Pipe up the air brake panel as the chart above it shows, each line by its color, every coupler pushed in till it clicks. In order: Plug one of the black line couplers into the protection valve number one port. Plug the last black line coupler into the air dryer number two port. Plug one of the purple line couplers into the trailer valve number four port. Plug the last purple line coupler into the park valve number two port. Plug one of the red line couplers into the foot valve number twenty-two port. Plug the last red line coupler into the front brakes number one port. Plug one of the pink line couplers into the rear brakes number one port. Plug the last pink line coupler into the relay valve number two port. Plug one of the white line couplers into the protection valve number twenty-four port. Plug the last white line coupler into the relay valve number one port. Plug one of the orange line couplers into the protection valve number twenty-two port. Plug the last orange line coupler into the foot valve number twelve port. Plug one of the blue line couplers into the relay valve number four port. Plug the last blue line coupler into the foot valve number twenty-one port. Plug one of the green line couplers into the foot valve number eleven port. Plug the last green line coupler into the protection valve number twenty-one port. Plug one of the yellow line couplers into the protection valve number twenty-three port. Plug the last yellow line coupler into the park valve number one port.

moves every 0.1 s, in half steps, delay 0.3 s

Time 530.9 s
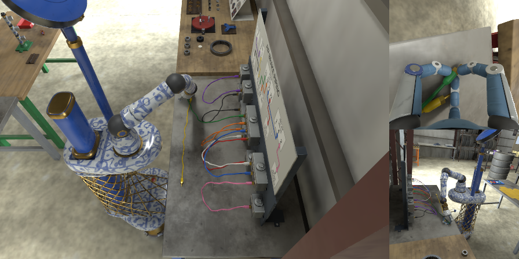C554 R477824562479575563571467562014t500486630i513507631m488509631e479721464

R502472499510510502500t500505497i494497496m507493494
R500482500503506501500t500504498i495498497m506494496
Rt500503498i497499498m504495496
hold
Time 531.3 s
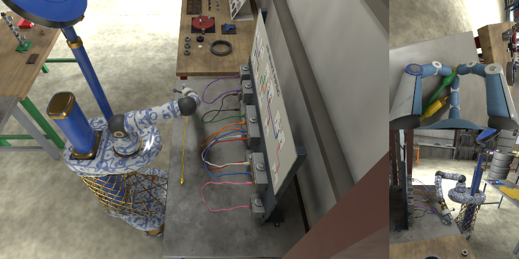C554 R477820562480560578576460550013t500486631i513507632m489508631e486731449

Rm504494496
hold
hold
R500478496500502500500
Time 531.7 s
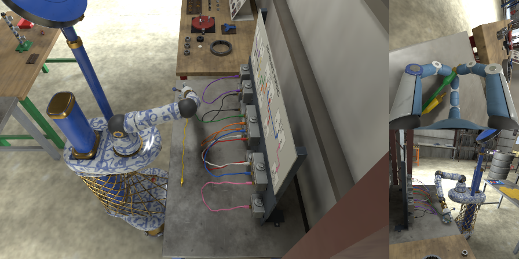C554 R477818562481559578577460549013t500486631i513507632m488508631e486732448

R502456490500506500500i498500499m504494497
R506436473496516500500i499500499
R512426458493524499500
R515416445491532500500m504494496
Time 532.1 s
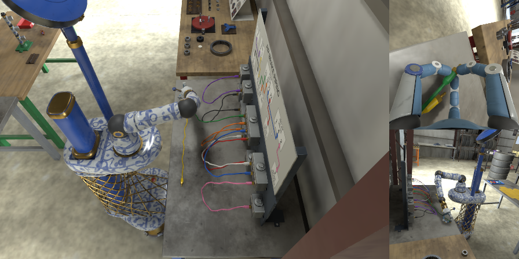C554 R477815562482559579578460548013t500486631i513507632m488508631e485728446

R516416441489536500500t500504498i498499499m505494495
R516426443488536498500t500505498i497499499m506493495
R519440448490536498500t500505497m506493495
R518460457492536497500
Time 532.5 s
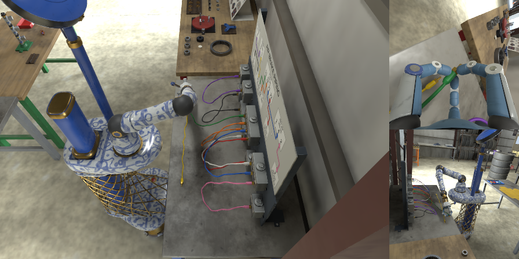C554 R480799552498563578586462534013t500486631i513507631m488508631e478709436

R520478465493538494500e484480483
R522486471492538492500e491488493
R522486471492538492500
R520486472492538492500
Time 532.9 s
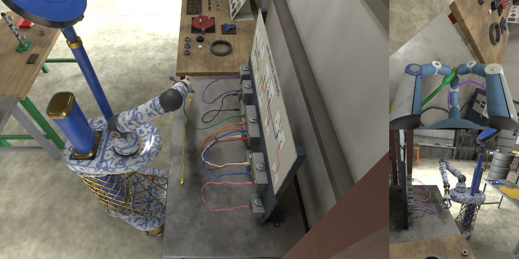C554 R485788541520568571591461512013t500486631i513507632m488508631e471698430

R520486472491538495500i499499499
R523486473489538496500
R521486473489538496500
R521486473490538498500e476478530
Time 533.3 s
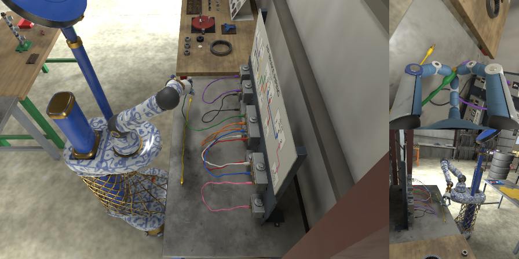C554 R490785533543570556589457486013t500486631i513507632m488508631e467693432

R523486473490538498500e482482528
R523488473490538498500e485486531
R523492473488538498500e488490533
R523496473489538500500e495498533
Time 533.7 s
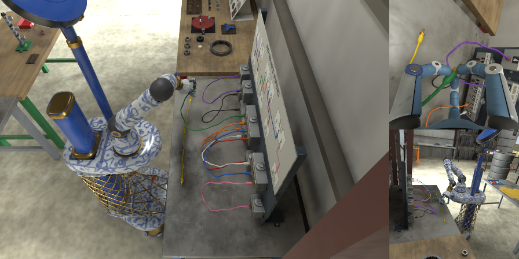C554 R495782527556572540583454467013t500486631i513507632m488508631e462687438

R525498472490540502500e500504530
R525504472490540502500e507510532
R525510472490538502500
R525520472491538504500t500506496i499499500m505492494
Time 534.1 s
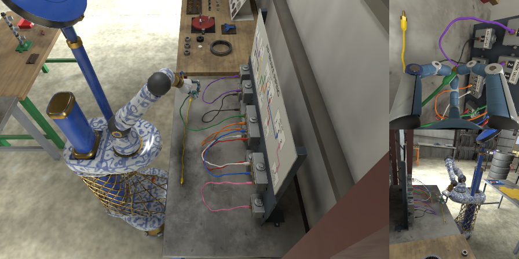C554 R501781519565575515569451447013t500486631i513507632m488508631e460686444

R525530472491538504500
R526544474492538506500
R528558470493538505500t500504498m504493496
R540564463492534501500t500503498i500500501m503494496
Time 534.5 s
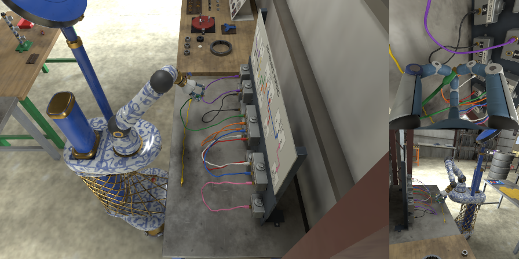C554 R505784513564577494555449434013t500486631i513506632m488507631e464691451

R557562456492530497500m503494497e538558518
R574544450492520491500t500505497i499500500m504494496e532546503
R587526445491508484500i498499499m505494496e521532493
R590514446489500481500t500506496m505493495e517522488
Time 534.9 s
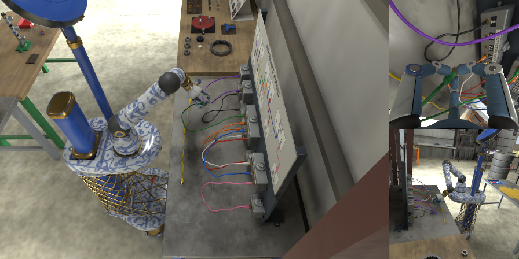C554 R513796505558577474538446425013t500485631i513506632m488507631e472702456

R590514450492496482500
R585516459494492487500i499499499
R574518465496488491500
R565518474499486494500
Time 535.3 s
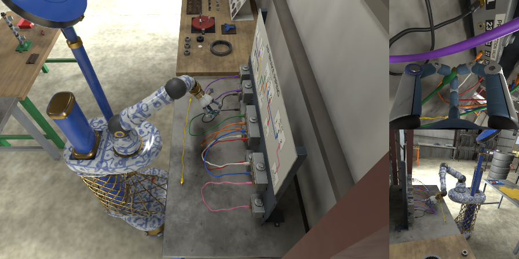C554 R534803492564568464526437427013t500485631i513506632m488507631e476708454

R559518481501484497500
R549516483502486499500
R536512489502488499500
R519508494
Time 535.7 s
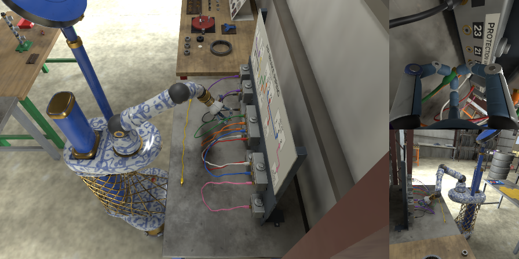C554 R548807486570564468529434431013t500485631i513506632m488507631e479712451

R507502497500496500500t500505497i501500500m504494496
Rt500504498m503495497
R500498500
hold
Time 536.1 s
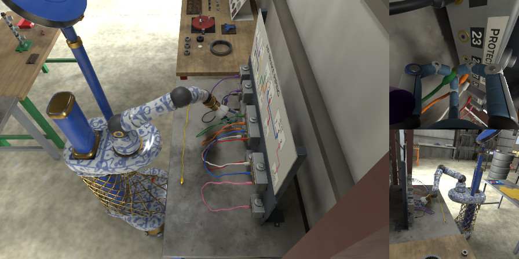C554 R553809484572564472533434432013t500485631i513506632m488507631e480714449

Ri500501500
hold
R503500501501500497500
R505500502499498494500
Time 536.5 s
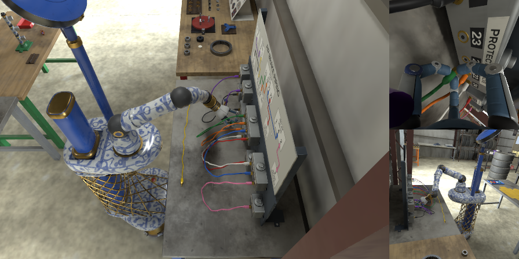C554 R553809484572564472533434432014t500485631i514506632m488507631e480714448

R510502502500494489500
R512502503501494487500
R512502502499494487500
R508500503500496491500
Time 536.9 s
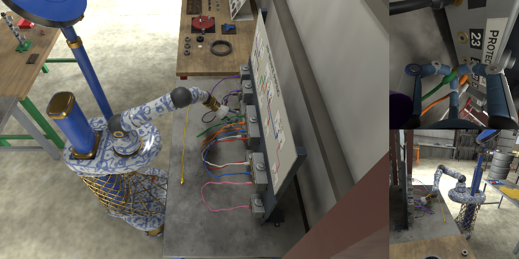C554 R554809484574561473531433433014t500485631i514507632m488507631e480714449

R504502500502496495500
R505504496501498497500e505508491
R506504493
R508504492
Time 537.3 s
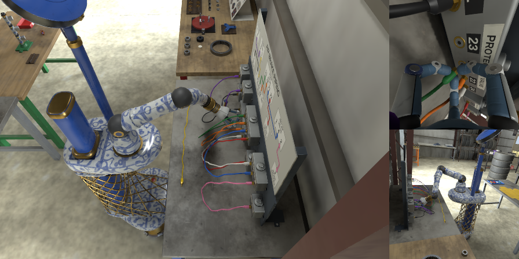C554 R557809485580555476528431434014t500485631i514507632m488507631e481716450

R507500495
R508500499
R509496500499500498500t500505497i499499501m504495497
R507492501t500506496i499498500m505494496
